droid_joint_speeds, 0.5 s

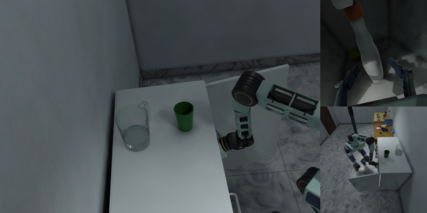R joints -14 75 -14 105 146 67 13, 619 158 483, 68 55 -49, 62 -78 -1, 102. Torso joints 128. Camera -123 882 1798, 56 -46 -69, -72 -69 -12

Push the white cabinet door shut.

[0.07, -0.39, -0.19, 0.51, -0.11, 0.08, 0.05, 0.26, 0.000]
